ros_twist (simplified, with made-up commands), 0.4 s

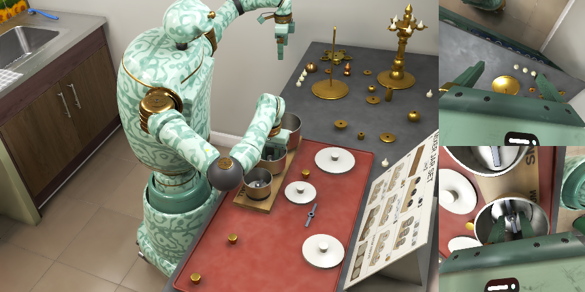R 424 -143 64, 0 -1 -100, -99 14 0, 30. L 385 384 187, 0 0 -100, 0 100 0, 110. Base. Camera 627 -1250 1061, -25 73 -63, 96 25 -9

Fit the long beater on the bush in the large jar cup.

right_twist: {linear: {x: 0.001, y: -0.002, z: 0.118}, angular: {x: 0.00, y: 0.00, z: 0.00}}
right_gripper: {position: 0.030}
left_twist: {linear: {x: 0.000, y: 0.000, z: 0.000}, angular: {x: 0.00, y: 0.00, z: 0.00}}
left_gripper: {position: 0.110}
cmd_vel: {linear: {x: 0.000, y: 0.000}, angular: {z: 0.000}}
